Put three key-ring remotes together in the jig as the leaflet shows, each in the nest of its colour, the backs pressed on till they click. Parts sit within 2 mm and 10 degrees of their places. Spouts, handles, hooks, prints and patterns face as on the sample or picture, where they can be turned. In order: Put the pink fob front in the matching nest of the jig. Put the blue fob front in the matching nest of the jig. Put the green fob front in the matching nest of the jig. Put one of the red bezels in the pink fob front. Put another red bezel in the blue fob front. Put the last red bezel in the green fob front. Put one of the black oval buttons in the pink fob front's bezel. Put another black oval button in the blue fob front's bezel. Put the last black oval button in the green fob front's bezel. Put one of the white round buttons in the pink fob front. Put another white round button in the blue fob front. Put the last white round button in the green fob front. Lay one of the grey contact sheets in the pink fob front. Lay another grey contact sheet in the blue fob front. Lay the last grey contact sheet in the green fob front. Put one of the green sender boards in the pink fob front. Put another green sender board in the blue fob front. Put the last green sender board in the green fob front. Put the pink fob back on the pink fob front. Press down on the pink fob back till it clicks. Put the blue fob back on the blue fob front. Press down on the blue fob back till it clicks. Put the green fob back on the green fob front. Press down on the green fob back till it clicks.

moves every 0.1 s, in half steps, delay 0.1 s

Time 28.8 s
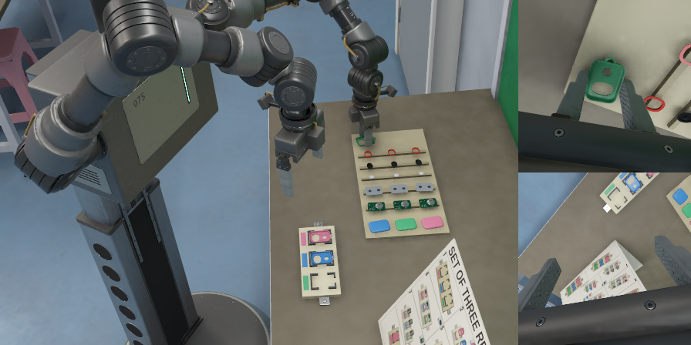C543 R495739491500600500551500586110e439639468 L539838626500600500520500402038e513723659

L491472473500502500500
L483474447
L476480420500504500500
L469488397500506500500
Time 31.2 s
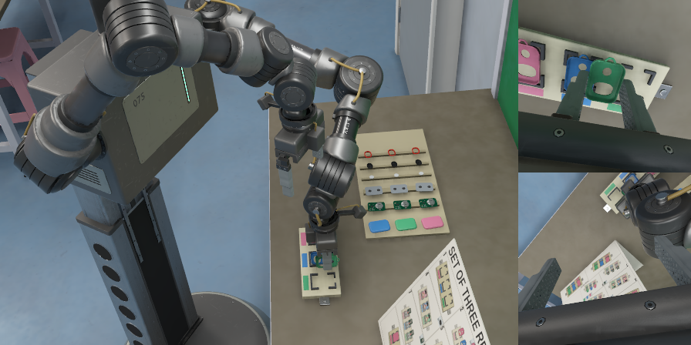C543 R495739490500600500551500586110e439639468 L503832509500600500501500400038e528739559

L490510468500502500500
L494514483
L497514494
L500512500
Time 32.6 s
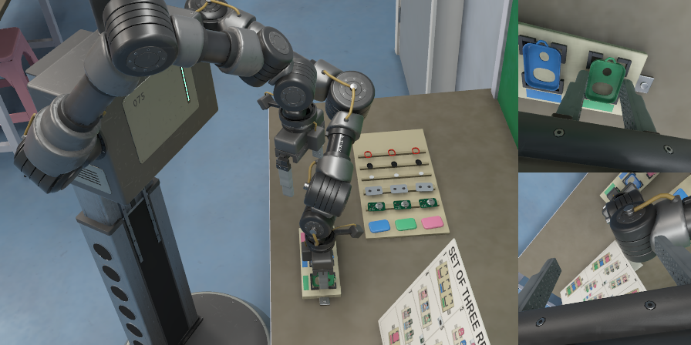C543 R495739491500600500551500586110e439639468 L501836501500600500500500400038e523742551

hold
hold
L498500500500500498506
hold
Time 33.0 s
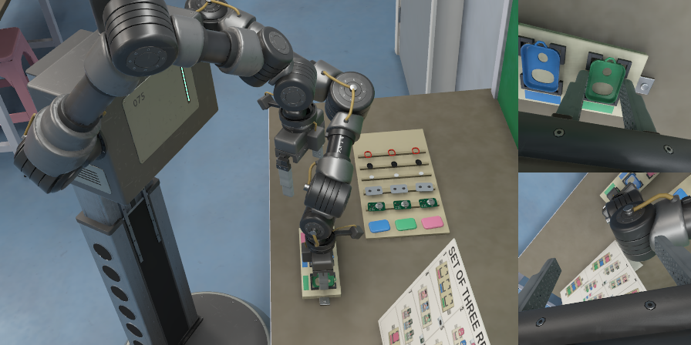C543 R495739491500600500551500586110e439639468 L501837501500600500500500400038e523742551

L500500500500500500500
hold
hold
hold
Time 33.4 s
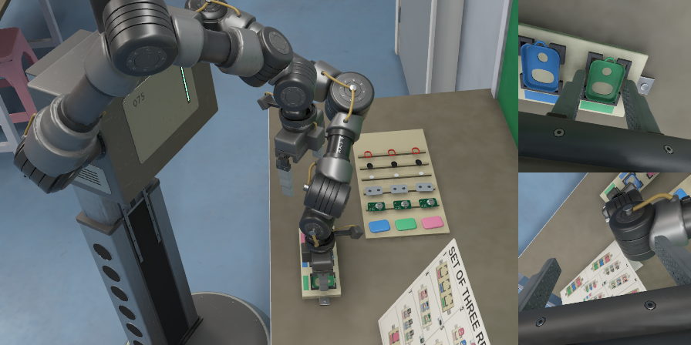C543 R495739491500600500551500586110e439639468 L501837501500600500500500400044e522742551

L500494502
L499488504
L503480510
L509478525500500500493
L520478551
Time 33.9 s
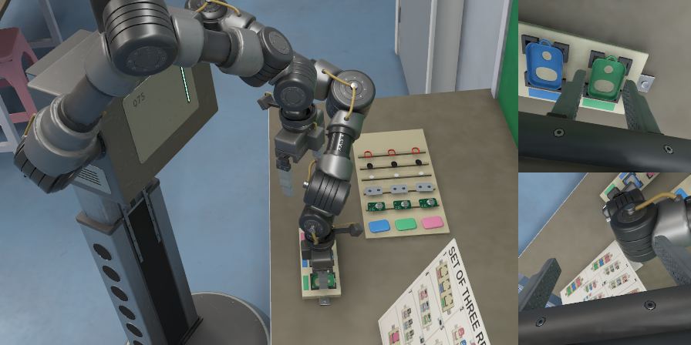C543 R495739491500600500551500586110e439639468 L501835502500600500500500400044e523741552

L528484578
L534490597e541484590
L536496608e539484602
L538500610
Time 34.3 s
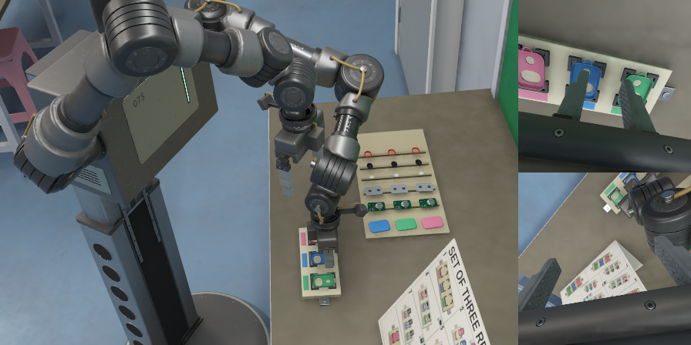C543 R495740491500600500551500586110e439639468 L506832515500600500500500400037e530738565

L540500612
L540500614
L540500614
L540502614
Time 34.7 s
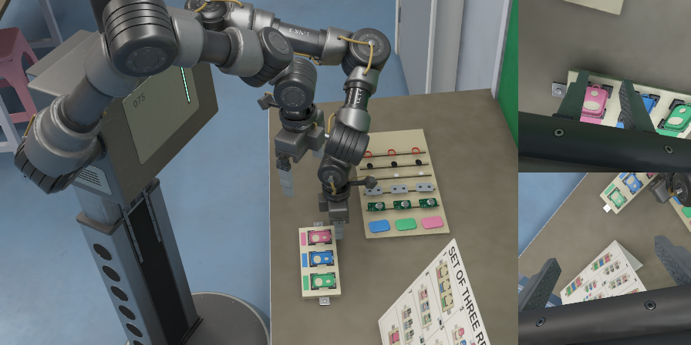C543 R495739491500600500551500586110e439639468 L514831537500600500500500400037e536736587

L540500614
L538500612e489478614
L538500610e483474613
L540500612e475476612
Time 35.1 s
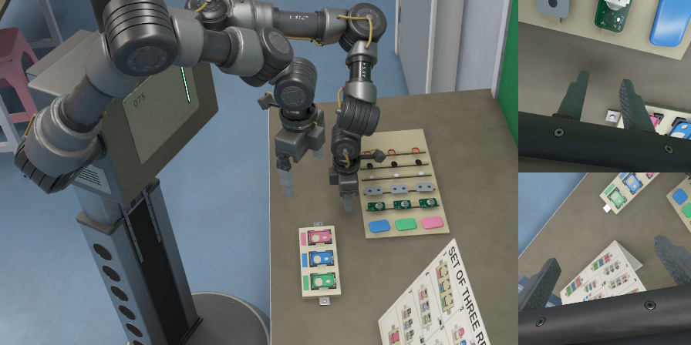C543 R495739491500600500551500586110e439639468 L521832560500600500500500400037e535733611

L540500614e470476609
L540498614e464474604
L540498612e461472596
L536500608
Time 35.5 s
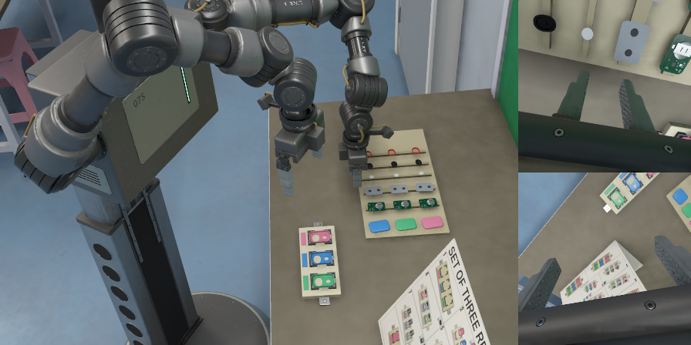C543 R495740491500600500551500586110e439639468 L529832582500600500500500400037e529728633

L535502603
L531502589
L527504574
L519506553
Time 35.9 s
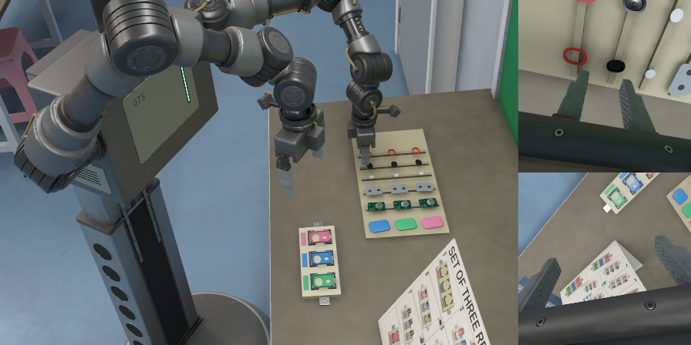C543 R495739491500600500551500586110e439639468 L536832602500600500500500400037e522724648

L512506532
L506504513
L501502504
L500502502
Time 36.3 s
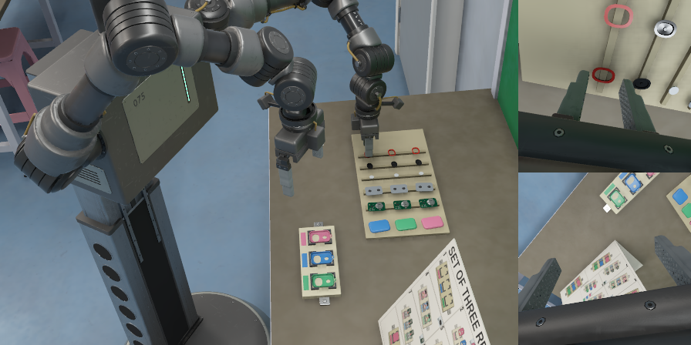C543 R495739491500600500551500586110e439639468 L539833610500600500500500400037e519723652

hold
hold
hold
L498506498
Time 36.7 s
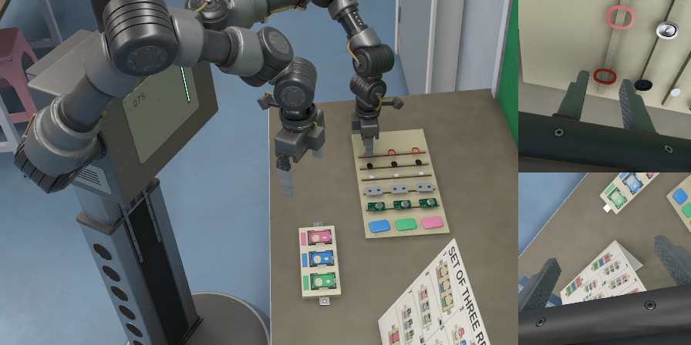C543 R495739491500600500551500586110e439639468 L539833610500600500500500400037e519723652

L498512498
L500518500
L500518500
L500514500
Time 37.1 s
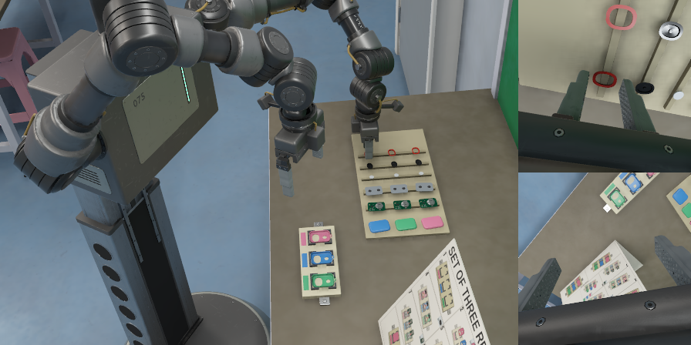C543 R495739491500600500551500586110e439639468 L539836610500600500500500400037e519724651

L500508500
hold
hold
L498500498500500500490
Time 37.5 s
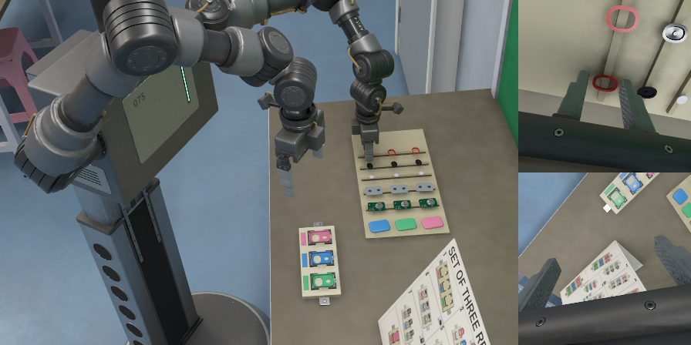C543 R495739491500600500551500586110e439639468 L539838610500600500500500400037e519725650

hold
L500500500
hold
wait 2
L500494500
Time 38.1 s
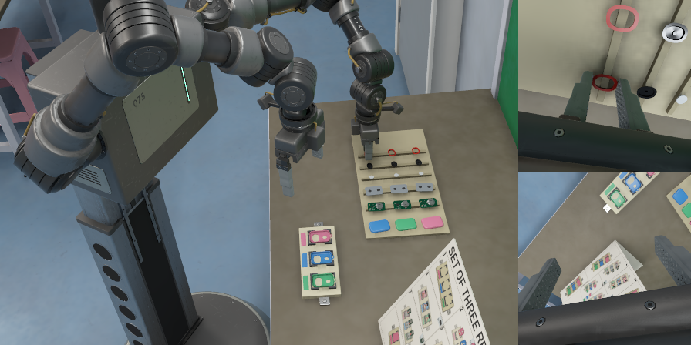C543 R495739491500600500551500586110e439639468 L539838610500600500500500400028e519726650

L498486498
L493478489
L487474478
L475476456
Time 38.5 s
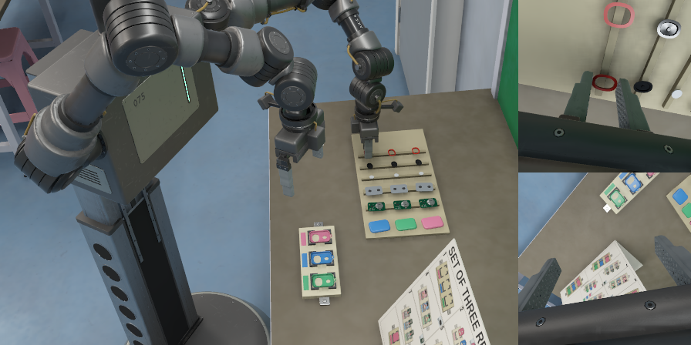C543 R495739491500600500551500586110e439639468 L538835609500600500500500400028e519725651

L464482435
L455490415e533508450
L450496407
L448500402
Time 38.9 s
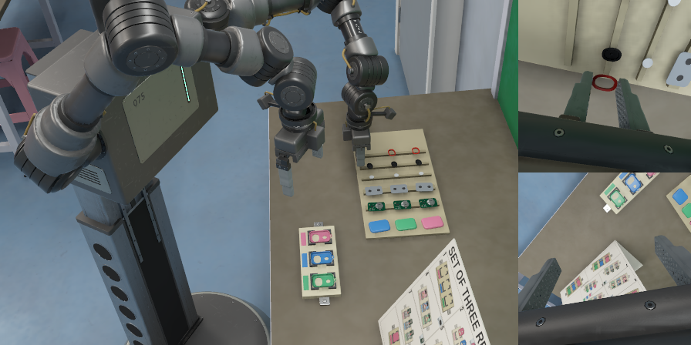C543 R495739491500600500551500586110e439639468 L531832596500600500500500400028e523725646

L444500402
L446500404
L446500404
L444500402e530524395
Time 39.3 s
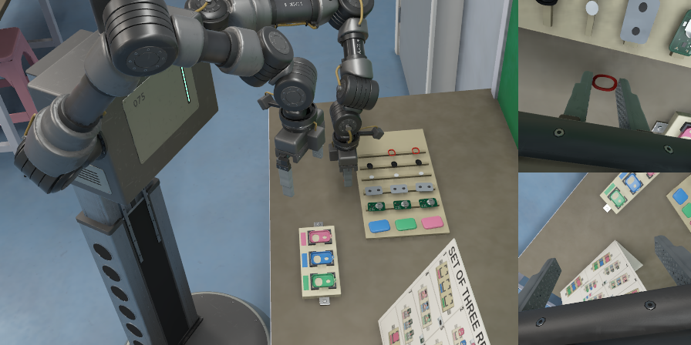C543 R495739491500600500551500586110e439639468 L521832577500600500500500400028e530730631

L446500404e525522388
L446500404e519520385
L446500402e512522380
L448498406500498500500
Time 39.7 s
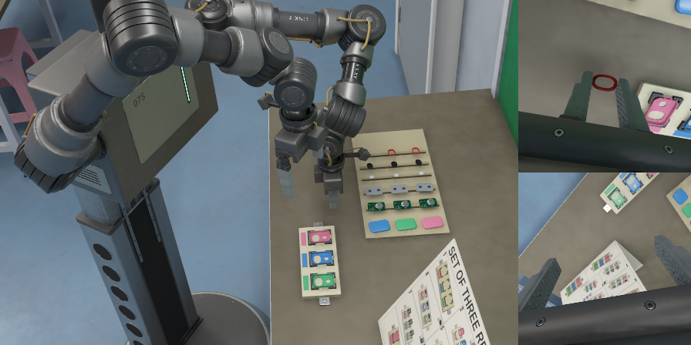C543 R495740491500600500551500586110e439639468 L510832558500600500500500400028e535734609

L449500411
L455502424
L464506437
L475510456
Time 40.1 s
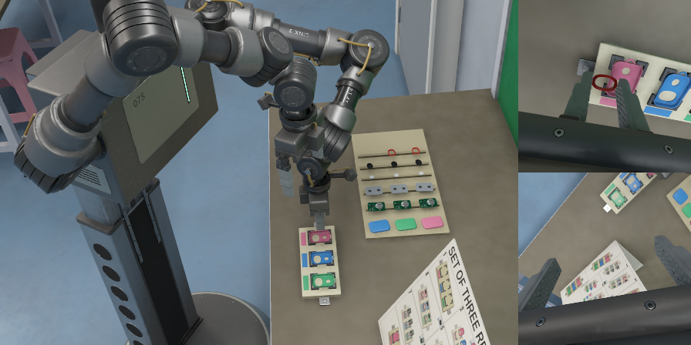C543 R495739491500600500551500586110e439639468 L501832541500600500501500400028e535739587

L485514474
L494516487
L497516496
L500514500
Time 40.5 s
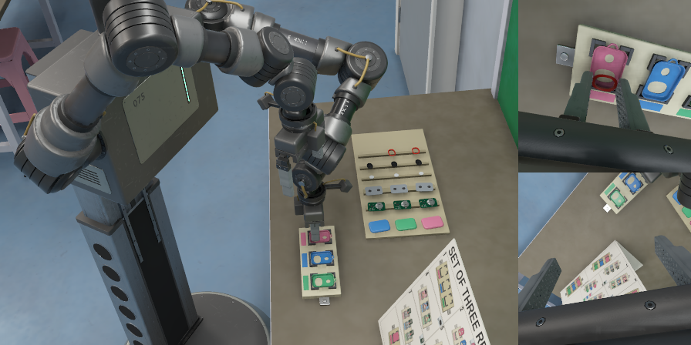C543 R495739491500600500551500586110e439639468 L498835536500600500501500400028e533742580

L500510500
hold
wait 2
L500500500500500500505
hold
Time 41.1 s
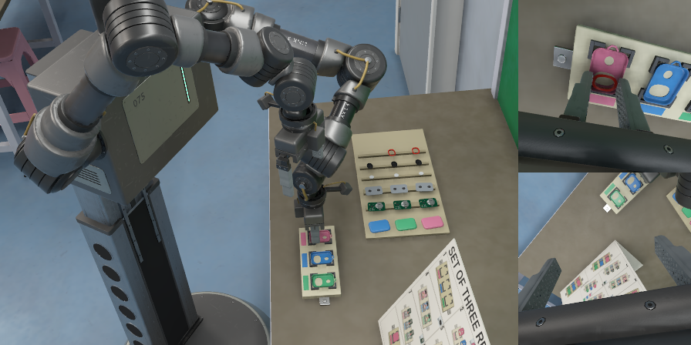C543 R495739491500600500551500586110e439639468 L498837536500600500501500400028e532743580

hold
hold
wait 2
L502500500
L502498500500502500474
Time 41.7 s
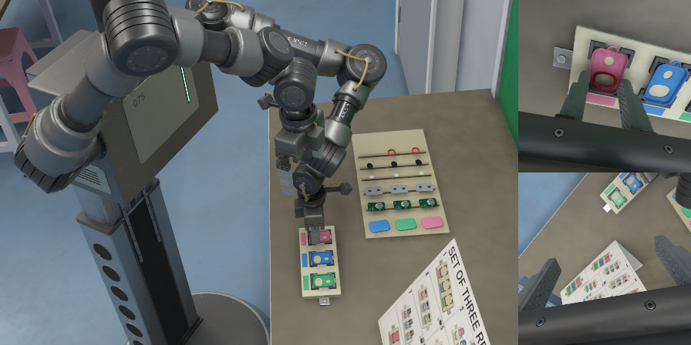C543 R495739491500600500551500586110e439639468 L498837536500600500501500400033e532743580

L502498500
hold
hold
hold
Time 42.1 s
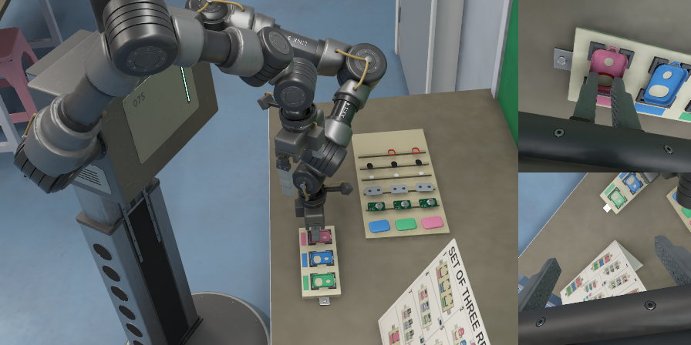C543 R495739491500600500551500586110e439639468 L498836536500600500500500400009e532743580

hold
hold
L500504500
L500508500
L500508500
